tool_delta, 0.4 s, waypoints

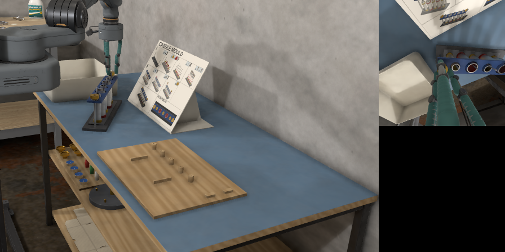R -306 546 1993, -1 100 1, 71 1 -71, 30. Base. Camera 693, 2 37 93, 100 -5 0

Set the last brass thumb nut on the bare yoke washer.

R501500501500500596492
